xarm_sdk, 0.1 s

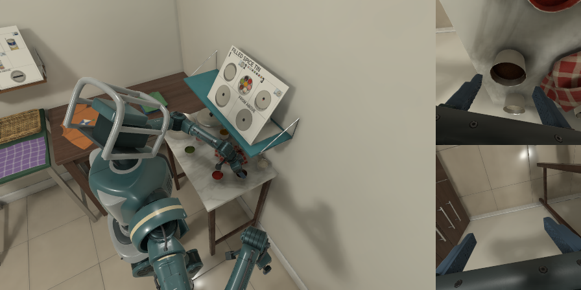R 302 -388 204, 17 0 -99, 0 100 0, 110. L 537 27 68, 42 -16 -89, 33 94 -1, 82. Base. Camera 46 -544 1084, 34 58 -74, 86 -51 1
right.set_servo_cartesian([302.3, -387.7, 204.2, 179.8, 9.7, -179.8])
right.set_gripper_position(850)
left.set_servo_cartesian([537.2, 27.1, 68.3, -179.2, 26.8, 161.1])
left.set_gripper_position(634)
base.move(0.0, 0.0, 0.0)

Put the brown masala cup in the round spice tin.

left.set_servo_cartesian([540.3, 23.5, 52.5, -179.0, 26.7, 161.0])
base.move(0.0, 0.1, 0.0)
